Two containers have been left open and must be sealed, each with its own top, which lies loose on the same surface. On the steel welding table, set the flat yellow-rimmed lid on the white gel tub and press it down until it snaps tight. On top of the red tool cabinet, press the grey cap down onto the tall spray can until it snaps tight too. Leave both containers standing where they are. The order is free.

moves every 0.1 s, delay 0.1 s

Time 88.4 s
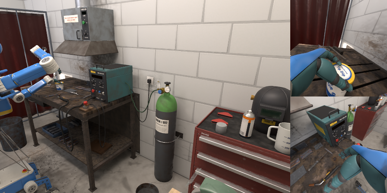C520 R290590657478573565590541485096t515488623i521606624m504606625e327565567 L240651770545555570580510441073t517504625i521430624m504403626e186657663

Lt499477502i500500501
R500500498500502501500 Lt499489502i500500501m500510500
R501501494499507504500 L499499500t500501500i500499500m500501500
R503503490499511507500 Lt500502499i500497499m500498500
R504504488498514509500 L499499500t500503499i500495499m500496500
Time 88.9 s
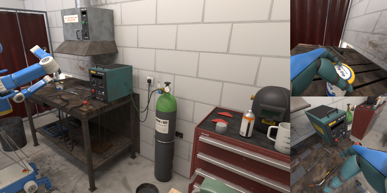C520 R290590656479573566589542482096t515488623i521606624m504606625e327565567 L240650770545555570580510441074t517506625i521430624m504402626e186657663

R504505487498514509500 L499498500t499507497i500482501m500489499
R504505486498515509500 L499497499t498518491i500458497m500483494
R504505486498515509500 L498494497t498521487i500465497m500490496
R504504486498515509500e502499493 L496490494t497512493i500477496m500496498
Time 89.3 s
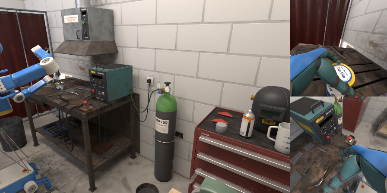C520 R292593651483572568577552464096t515488623i521606624m504606625e328565565 L240650770545555570580510441096t517514622i521411625m504391624e186657663

R504504486498515510500e500494490 L494485490t501500500i500495498
R504504486498515510500e500493489 L492481486t501492505
R504504486498515509500e501497491 L492479478500501499500t500492505e491505497
R505504486498515509500 L492479467499503499500t501495503
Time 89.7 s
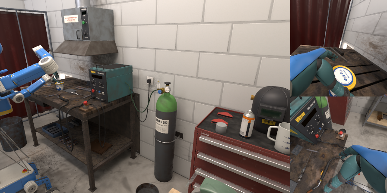C520 R294595646488572569560560448096t515488623i521606624m504606625e328564561 L238646767545555570580509441096t516523617i522389621m504387622e185658663

R504505487498515509500 L493483459498505498500t502498501
R504504487498514509500 L494484454498506497500t500499501
R503503488498512508500 L495486452499506497500t499499500
R503502490499510506500 L495486452499505498500e490513483
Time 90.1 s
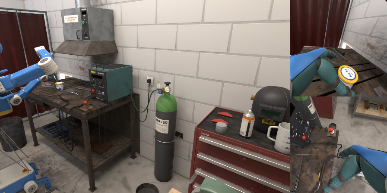C520 R296597641493572569539565435096t515488623i521606624m504606625e329564558 L235639752551555566577506436096t517518620i522389621m504387622e180663657

R502502494499507504500 L495487453498505498500e492510485
L495487456498505498500e494509487
R499499499 L496489461498505498500
L497491468498504498500
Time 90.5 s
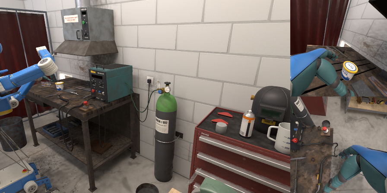C520 R298598639496573568528566431096t515488623i521606624m504606625e330565556 L234634735556555562573503431096t516518620i522389621m504387622e177668651

L498493478499503499500
hold
L499498497
hold
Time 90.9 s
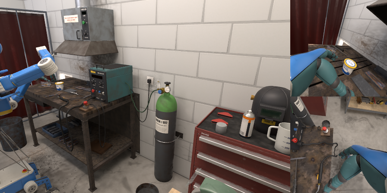C520 R297598639496573568528566431096t515488623i521606624m504606625e330565556 L233631723561555558569501428096t516518620i522389621m504387622e176670648

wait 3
L499499500
R499498498
hold
hold
L499499499
hold
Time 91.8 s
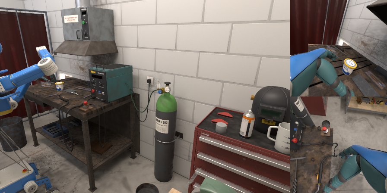C520 R297598638496573568528566431096t515488623i521606624m504606625e330565556 L233631723560555558569501428096t516518620i522389621m504387622e176670648

R499498499
R499495499e500496500 L499495499e499496501
R499488499e500490500 L499488499e499489501
R499481499e500482500 L499480499e500482501
R499475499e500478501 L499474499e502477502
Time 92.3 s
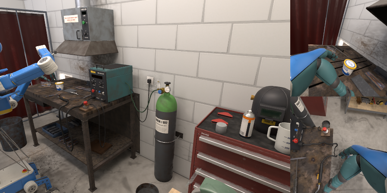C520 R297595638496573568528566431096t515488623i521606624m504606625e330563556 L233629723560555558569501428096t516518620i522389621m504387622e176668648

R499471499e499476501 L499471499e503475503
R499472499e500477501 L500472499e503476502
R499475499e500478501 L500475499e501477501
R499478499e500479501 L500477499e500478500
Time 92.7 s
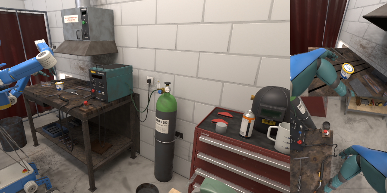C520 R297584638496573568529566431096t515488623i521606624m504606625e329553556 L233618723560555558569501428096t516518620i522389621m504387622e177659649

R499478500e500479501 L499478500e500478500
R499476500e500478501 L499477500e501478500
R499476499e500478500 L499477499e500478500
R499477499e500479500 L499476499e500478500
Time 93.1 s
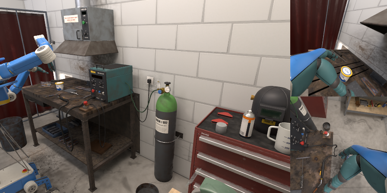C520 R297575639496573568529566431096t515488623i521606624m504606625e329545556 L233609724560555558569500428096t516518620i522389621m504387622e177650649

R499478499e501479500 L499477499e500478500
R499478499e501479500 L499478499e499478499
R499483499e501481500 L500483499e497480496
R499489499e501487500 L499489499e497486496
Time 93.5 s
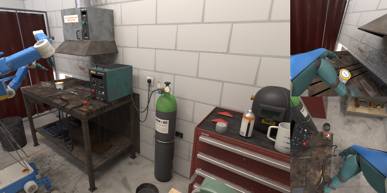C520 R297567638495573568528566431096t515488623i521606624m504606625e329536556 L233600723560555558569500428096t516518620i522389621m504387622e177641649

Le499495498
L499499499
hold
hold
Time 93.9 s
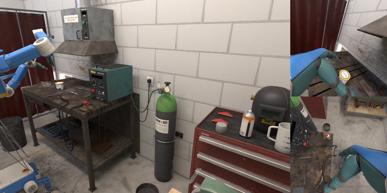C520 R297566638496573568528566431096t515488623i521606624m504606625e330532556 L233599723560555558569500428096t516518620i522389621m504387622e176638648

hold
hold
B500497499
B500490498
B500482497
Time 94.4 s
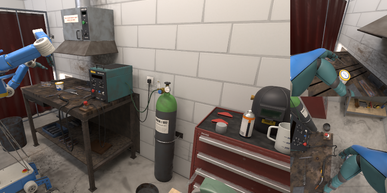C520 R297566638496573568528566431096t515488623i521606624m504606625e330532556 L233599723561555558569500428096t516518620i522389621m504387622e176638648

L503497497500500500500 B500475496
B500468494
R505499494 B500461493
B500455492
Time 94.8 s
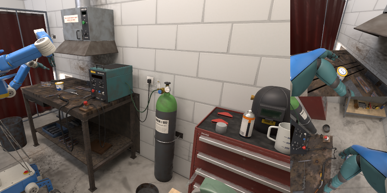C520 R305565632497573568528566430096t515488623i521606624m504606625e337532548 L241599718562555557568500427096t516518620i522389621m504387622e185637642

B500450491
L500498498 B500444489
B500440489
B500435488
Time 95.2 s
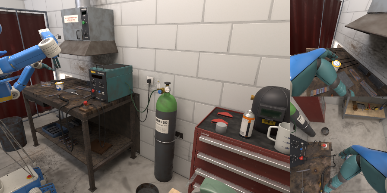C520 R320565618498573568526566430096t515488623i521606624m504606625e352532531 L259599706563555556566500425096t516518620i522389621m504387622e203637630

B499431487
B499427486
B499425486
B500424486
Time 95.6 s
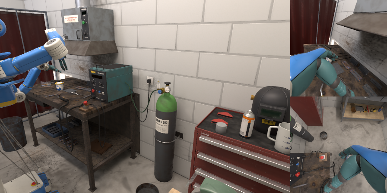C520 R346566594501573568523566429096t515488623i521606624m504606625e373532508 L288599683565555553563500423096t516518620i522389621m504387622e227637612

B500423486
B500423486
B499424485
B499424485
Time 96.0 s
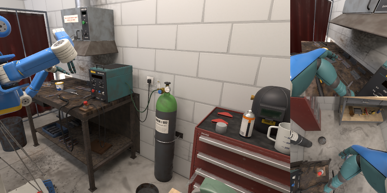C520 R372566568503573568520566428096t515488623i521606624m504606625e395532482 L318599659567555550560500420096t516518620i522389621m504387622e253637591

B499427486
B500429487
B500432488
B500436488
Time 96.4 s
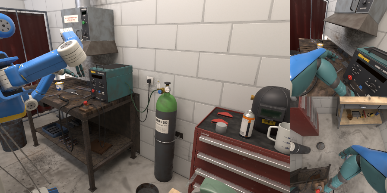C520 R396565541506573568517566427096t515488623i521606624m504606625e414532455 L345599635569555548557500418096t516518620i522389621m504387622e277637569

B499442489
B499447490
B500451491
B500457492
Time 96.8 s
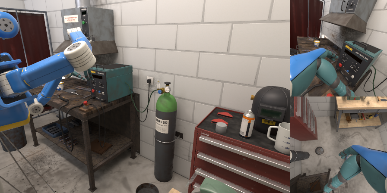C520 R414566519508573568515567427096t515488623i521606624m504606625e430532433 L367599614570555546554500416096t516518620i522389621m504387622e296637551

B500465493
B500471494
B500479496
B500486498
